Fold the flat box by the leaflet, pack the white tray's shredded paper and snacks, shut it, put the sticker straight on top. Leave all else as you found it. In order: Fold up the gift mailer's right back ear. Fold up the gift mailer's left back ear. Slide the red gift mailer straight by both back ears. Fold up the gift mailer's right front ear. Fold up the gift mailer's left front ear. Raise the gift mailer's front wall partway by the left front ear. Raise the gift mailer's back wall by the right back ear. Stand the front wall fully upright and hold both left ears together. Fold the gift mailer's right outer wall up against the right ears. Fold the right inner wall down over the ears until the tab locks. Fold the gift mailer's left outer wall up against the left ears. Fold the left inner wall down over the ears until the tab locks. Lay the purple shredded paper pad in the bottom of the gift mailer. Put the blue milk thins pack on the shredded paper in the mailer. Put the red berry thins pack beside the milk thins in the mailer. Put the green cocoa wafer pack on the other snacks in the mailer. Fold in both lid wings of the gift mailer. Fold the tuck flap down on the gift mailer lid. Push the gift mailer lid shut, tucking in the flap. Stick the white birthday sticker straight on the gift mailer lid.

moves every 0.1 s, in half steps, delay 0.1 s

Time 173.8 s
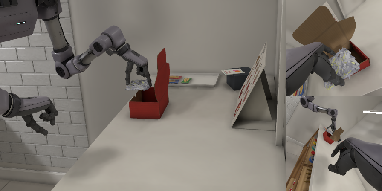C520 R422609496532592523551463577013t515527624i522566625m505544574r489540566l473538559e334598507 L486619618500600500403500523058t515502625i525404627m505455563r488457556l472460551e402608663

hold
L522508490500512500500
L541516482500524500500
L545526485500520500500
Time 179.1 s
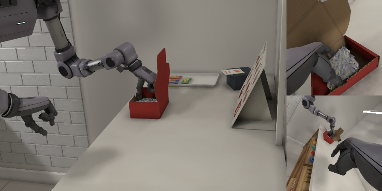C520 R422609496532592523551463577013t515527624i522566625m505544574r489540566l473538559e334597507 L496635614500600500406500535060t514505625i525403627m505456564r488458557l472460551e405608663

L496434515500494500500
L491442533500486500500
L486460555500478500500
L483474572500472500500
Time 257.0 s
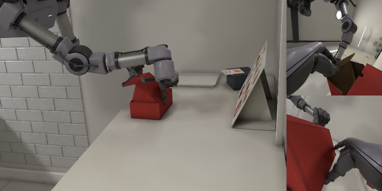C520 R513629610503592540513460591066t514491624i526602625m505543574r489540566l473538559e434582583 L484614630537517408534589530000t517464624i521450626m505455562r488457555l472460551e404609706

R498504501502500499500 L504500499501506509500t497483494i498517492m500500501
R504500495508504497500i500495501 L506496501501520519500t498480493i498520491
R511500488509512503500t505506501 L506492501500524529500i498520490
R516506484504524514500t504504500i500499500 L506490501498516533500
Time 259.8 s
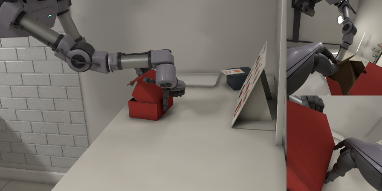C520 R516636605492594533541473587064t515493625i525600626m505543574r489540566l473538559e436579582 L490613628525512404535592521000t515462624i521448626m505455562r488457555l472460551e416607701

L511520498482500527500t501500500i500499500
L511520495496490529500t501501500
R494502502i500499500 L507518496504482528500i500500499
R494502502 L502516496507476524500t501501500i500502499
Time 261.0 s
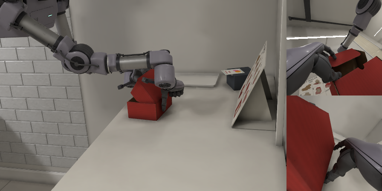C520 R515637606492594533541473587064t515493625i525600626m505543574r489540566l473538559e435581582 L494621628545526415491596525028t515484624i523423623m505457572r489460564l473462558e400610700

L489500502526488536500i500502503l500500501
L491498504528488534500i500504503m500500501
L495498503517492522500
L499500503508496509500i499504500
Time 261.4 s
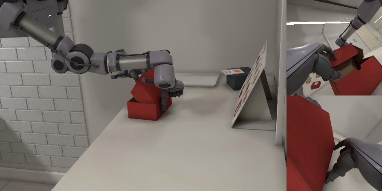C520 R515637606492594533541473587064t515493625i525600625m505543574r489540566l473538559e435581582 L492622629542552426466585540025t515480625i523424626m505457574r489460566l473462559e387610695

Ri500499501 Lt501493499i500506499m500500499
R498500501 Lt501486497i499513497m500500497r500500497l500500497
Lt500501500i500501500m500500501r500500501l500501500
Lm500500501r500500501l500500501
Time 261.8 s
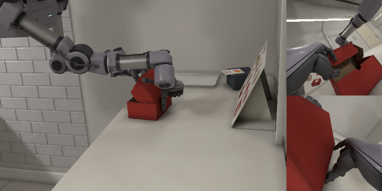C520 R515637606492594533541473587064t515493625i525600626m505543574r489540566l473538559e435581582 L492622629542553427465584541011t516471623i522433624m505457573r489460564l473462558e387610694

Li501492502
hold
Li500496501
hold
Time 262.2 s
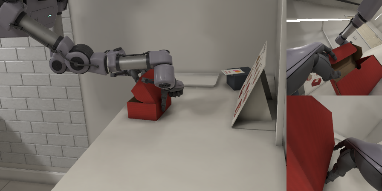C520 R514637606492594533541473587063t515493625i525599626m505543574r489540566l473538559e435581582 L492622629542553427465584541023t515480624i523427626m505457574r489460566l473462560e387610694

hold
R499488503477502508500i500500499
R498476504459506518500
R498472501484508506500i500501500 Li500501500
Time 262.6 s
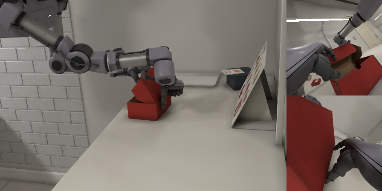C520 R514635606488597523543484589063t515493625i525598626m505543574r489540566l473538559e435581585 L492622629542553426465584541024t515480624i523425626m505457574r489460566l473462560e387610694

R497474492519504489500i500502500
R489480483540496481500
R486480486544486476500 Li500501500
R483482489544480473500
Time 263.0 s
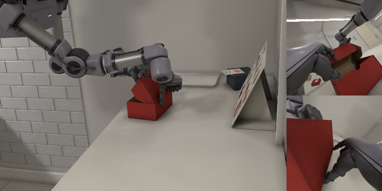C520 R513630605496593536541469586064t515493624i525600626m505543574r489540566l473538559e431585584 L492622629542553426465584541024t515480624i523426626m505457574r489460566l473462560e387610694

R483484489540476473500 Li500502499
R484488491528474477500
R486492497516476480500i500499500
R491498504507484488500
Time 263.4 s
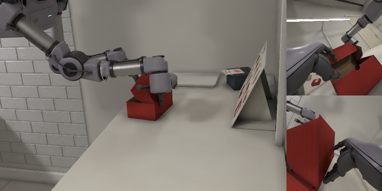C520 R510626604504581558515442580064t515493624i525600626m505543574r489540566l473538559e431584573 L492622629542553427465584541022t515480624i523428625m505457574r489460566l473462560e387610694

hold
hold
Li500498501
R499500498499500498500 L499500498504500502500t500502500i500496501
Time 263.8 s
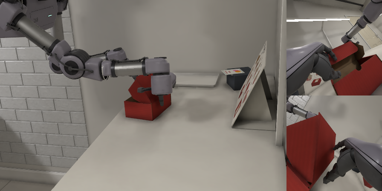C520 R509626604504581559512441580064t515493624i525600625m505543574r489540566l473538559e432583573 L492622629542554427465584541022t515480624i523429625m505457574r489460566l473462560e387610694

R496502501496504493500 L496496501518502509500t500506500i501491501
R493504500491508487500 L491492504534504518500t500509500i501487500
R489504502491506489500 L489496509537502519500t500508500i501487500
R491504504492502496500 L491502511532502515500i501490499
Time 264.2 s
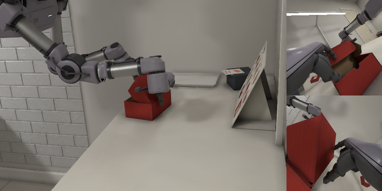C520 R509627604511583555512444582065t515493624i526601625m505543574r489540566l473538559e428587574 L490621630535568436460573555033t515487624i524420626m505457574r489460566l473462560e386610689

R493504504493498500500i500497501 L491508511522502504500i501493499
R493504504490498499500 L489514509515500497500
R492506506488498501500 L488520511508498490500i500498500
R493506504491498501500i500497501 L488520511504498488500i500500501
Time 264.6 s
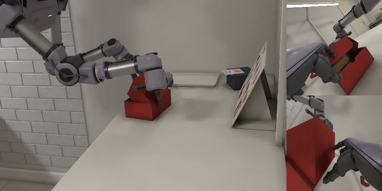C520 R507627604511586550511448585065t515493625i526601625m505543574r489540566l473538559e425590576 L488624633534577446459564565040t515490624i524413625m505457574r489460566l473462560e385610684

Ri500496502 L493514507502498492500i500501501
R498502501497498499500 Li500502500
Li500503500
Ri500496501 Li500503500
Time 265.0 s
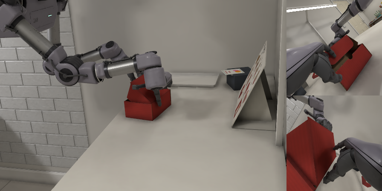C520 R507628605510587548510451587064t515493625i525600626m505543574r489540566l473538559e425590578 L487626634538576447461565565039t515490624i524415625m505457574r489460566l473462560e381610685

hold
Li500502500
Ri500496500
R498502501496498501500 L497508502498500494500
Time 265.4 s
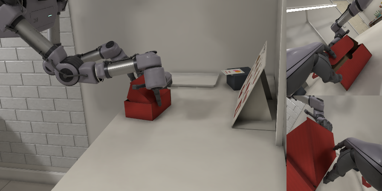C520 R507628605510587548510451587064t515493625i525600626m505543574r489540566l473538559e425590578 L487626634538576447461565565038t515490624i524417626m505457574r489460566l473462560e381610685

R498504501493496500500 L492518503497498488500
R498504504490496499500 L491522504496496483500
R497504502489496498500 L492522503495496482500
R497504502490496499500 L495520503493498483500
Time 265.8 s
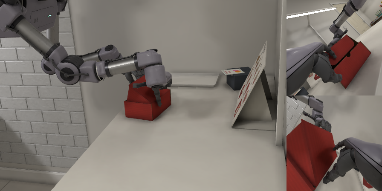C520 R506628605509589544508455589063t515493625i525599626m505543574r489540566l473538559e426590579 L486630634546570446467570563037t515490624i524419626m505457574r489460566l473462560e379609688

R497506502490496499500i500498501 L497516502493498486500
R497506502490496499500 L496516501494498487500
R497506502490496499500 L496514501494498487500i500498500
R498506504i500498500 L495510503496498491500
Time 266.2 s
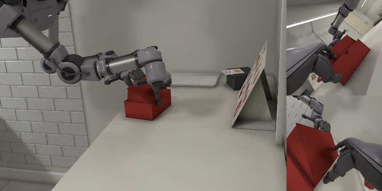C520 R506629605509592539506461592064t515493625i525599626m505543574r489540566l473538559e426590581 L485633634554562444474576559037t515490624i524419626m505457574r489460566l473462560e377609693

R498504504496498501500 L492504506i500497500
R498504501496498501500 L484498508
L478492510
L479492509
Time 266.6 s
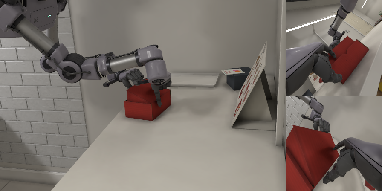C520 R506629605508593536504463593064t515493625i525600625m505543574r489540566l473538559e427589582 L482633636556560443476578558038t515490624i524417626m505457574r489460566l473462560e374608696

Li500500501
Li500501500
Ri500498501
hold
R498504501496500501500 L497490499499502503500
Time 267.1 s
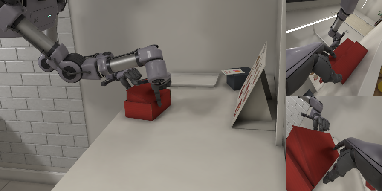C520 R506629605508593536504464593064t515493625i525600625m505543574r489540566l473538559e427589582 L481632637556560443476578558038t515490624i524417626m505457574r489460566l473462560e373608697

R497504502491498501500 L495478496497502507500
R498506504490498499500 L499472491498502508500
R499506503490498499500 L503476483498502508500
R498506501491500501500 L513484479497502507500
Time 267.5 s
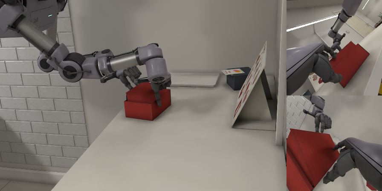C520 R506630605507594532504467594063t515493625i525599626m505543574r489540566l473538559e427589584 L481629636553562442473577558038t515490624i524417626m505457574r489460566l473462560e372608695

R498504501491500501500 L519496478497504507500
R498504501493500500500 L519508482499502506500
R498504501493500500500 L514520488
L506524494
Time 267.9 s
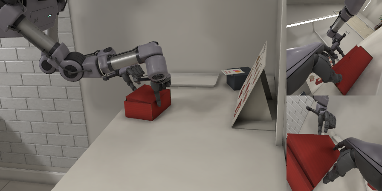C520 R505630605507596527504473596064t515493625i525600626m505543574r489540566l473538559e427589586 L484628631549563440471577557038t515490624i524417626m505457574r489460566l473462560e376609689

R498504501496500501500 L502526499
L500526500
L500522500
L498518501
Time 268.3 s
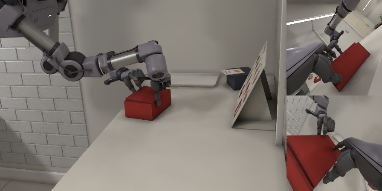C520 R505631605507597525504475597064t515493625i525600626m505543574r489540566l473538559e427589587 L485633630549563440470577557038t515490624i524417626m505457574r489460566l473462560e378609689

R500502500500500500500i500499500 L498516501
R500500500504498499500 L500514500i500503500
R501498497506498498500 L500508500
R501496497504500499500i500501500 L500502500i499503500
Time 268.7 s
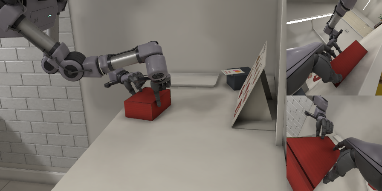C520 R505631606507596526503474596063t515493625i525599626m505543574r489540566l473538559e427589587 L485636631549563440470577557038t515490624i524416625m505457574r489460566l473462560e378609690

hold
Li499503501
hold
Li499504500
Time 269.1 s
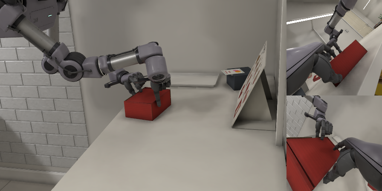C520 R505630605507596528503472596064t515493625i525600626m505543574r489540566l473538559e427589586 L485636631549563440470577557038t515490624i524416626m505457574r489460566l473462560e378609690

R501492497 L502494503
R493462483502500499500 L506464516500498500500
R483436463502502499500 L512436533499494503500
R461440444503506498500 L525440553501488504500i500499500
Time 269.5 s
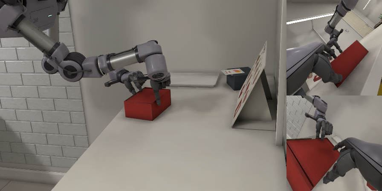C520 R505627604507596528503472596064t515493625i525600626m505543574r489540566l473538559e426589585 L485633632549563440470577557036t515490624i523420626m505457574r489460566l473462560e378609691

R440456434503508498500 L537458569500482507500i500498500
R430466434503508498500 L542468578500478507500
R427468431503508498500 L544468581502476506500i500498500
R426472432505508497500 L546468580502476506500
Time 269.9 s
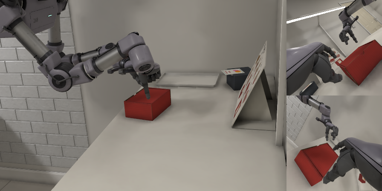C520 R494616591511595529508470595064t515493625i525600626m505543574r489540566l473538559e416597576 L492623646553566446460575553037t515490624i524419626m505457574r489460566l473462560e380609701

R421476435505508497500 L543470572501478504500
R415482441504508499500 L527484544499486503500
R411486442504508499500
R409488443504506499500
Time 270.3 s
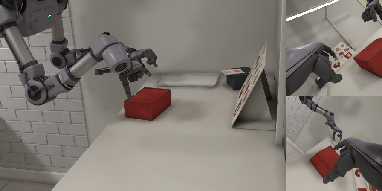C520 R475610577516594531513467594064t515493625i525600626m505543574r489540566l473538559e392602552 L501617661557568454450573547037t515490624i524418626m505457574r489460566l473462560e384608712

R406490445503506498500
R408490448505506497500 L500500500
R409490450505506497500
R420492455504506499500
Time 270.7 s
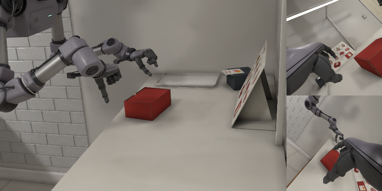C520 R458608567519593532516465592064t515493625i525600626m505543574r489540566l473538559e371594531 L501617660557568454450573547037t515490624i524418626m505457574r489460566l473462560e384608712

R430494460504506499500
R445494467503504498500
R471496481502502499500
hold
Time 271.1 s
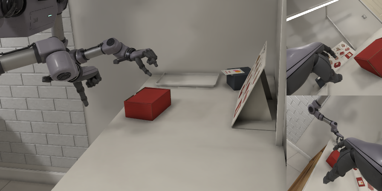C520 R443606559521592533520463591064t515493625i525600626m505543574r489540566l473538559e352561506 L501617660557568454450573547037t515490624i524418626m505457574r489460566l473462560e384608712

R501500502
hold
hold
hold
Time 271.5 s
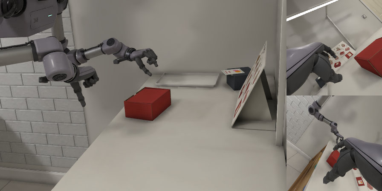C520 R442606558521592533520463591064t515493625i525600626m505543574r489540566l473538559e352557504 L501617660557568454450573547037t515490624i524418626m505457574r489460566l473462560e383608712

hold
R501502502
hold
hold
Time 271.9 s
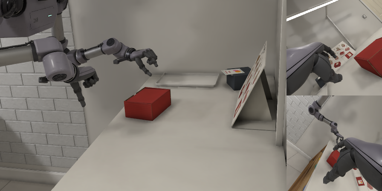C520 R442606558521592533520463591064t515493625i525600626m505543574r489540566l473538559e352557504 L501617660557568454450573547037t515490624i524418626m505457574r489460566l473462560e383608711

hold
hold
R498500501 Lt500503501i500495501m500500507
Lt500511501i501487501m500495525
Lt500518499i501484500m500470544
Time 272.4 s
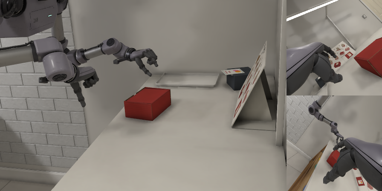C520 R442606558521592533520463591064t515493625i525600626m505543574r489540566l473538559e352557504 L501617660557568454450573547044t515494625i524411627m505457584r489460566l473462560e383608711

Lt501518498i501486499m500448542
Li501489498m500448524
Lm500464506
Lm500483500
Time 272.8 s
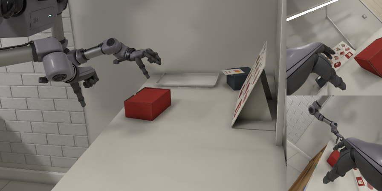C520 R442606558521592533520463591064t515493625i525600626m505543574r489540566l473538559e352557504 L501617660557568454450573547095t515511623i526396625m505405626r489460566l473462560e383608711

Lt500501500
hold
L506500513501492502500t500493501i499507501m500505500
L515498533500478507500t500489501i499510501m500509500
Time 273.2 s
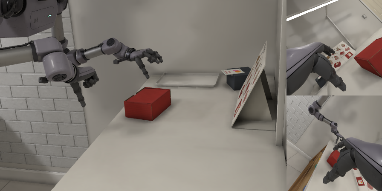C520 R442606558521592533520463591064t515493625i525600626m505543574r489540566l473538559e352557504 L501617661558569456449573546096t515511623i526396625m505395625r489460566l473462560e383608711

L522496548501466512500t500486501i499512501m500511500
L525496553501462512500t500489501i499511500m500511500
L527494554502464511500i499511500m500511500
L528494556503462512500i499511500m500511500
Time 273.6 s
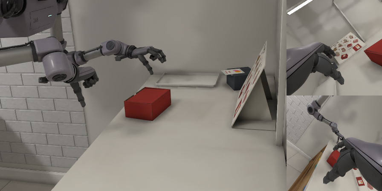C520 R442606558521592533520463591064t515493625i525600626m505543574r489540566l473538559e352557504 L506617671561573469435568533072t516496627i524410625m505407625r489460566l473462560e382609707

L528494556503462512500t499500498i499510500m500511500
L528496553501462512500t499496499i499510500m500511500
L528496553501462512500t500492500i499511500m500511500
L529494555502460511500t500490500i500505500m500507500
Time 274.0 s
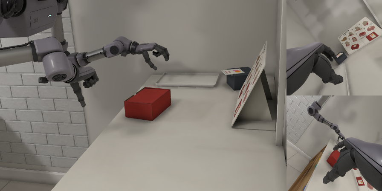C520 R442606558521592533520463591064t515493625i525600626m505543574r489540566l473538559e352557504 L512616685559579487422561513053t515492625i523425626m505423625r489460566l473462560e387610703

L529496555503460512500t500489500i500505500m500505500
L529496555503462512500t500490500m500504500
L529494555502462511500t500498499i500503499m500503499
L529496555501462512500t501486497i499508498m500509497r500500498l500500498
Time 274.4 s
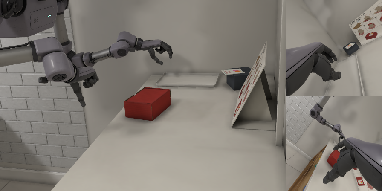C520 R442606558521592533520463591064t515493625i525600626m505543574r489540566l473538559e352557504 L518615697554584504416554491036t515481625i523430625m505429625r489460566l473462560e395610702

L523496545502470511500t500498500i500499500m500501500r500500499l500500499
Lt500498500i500500501m500500501r500500501
L502500506501494502500i500496501m500496501r500500501l500500501
L500502500500498500500
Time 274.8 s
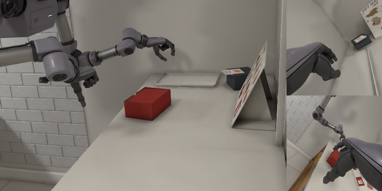C520 R442606558521592533520463591064t515493625i525600626m505543574r489540566l473538559e352557504 L521614703549587511416550480031t515477624i522431625m505431625r489460566l473462559e400610702

hold
B504499498
B515498491
B530497483
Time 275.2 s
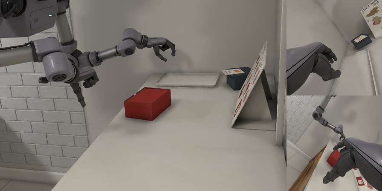C520 R442607557522592533521462590064t515493625i525600626m505543574r489540566l473538559e352557503 L523615701549587511416550481032t515477624i523430625m505430625r489460566l473462559e403610701

B545496475
B553495471
R503498498 B556495469
L497502499 B553495470
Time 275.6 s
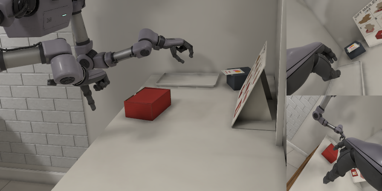C520 R455606546524592531527463589064t515493625i525600626m505543574r489540566l473538559e359557500 L546614684550586508415550487032t515477624i523430625m505430625r489460566l473462559e421610694

B544495475
B531497483
B515499492
hold
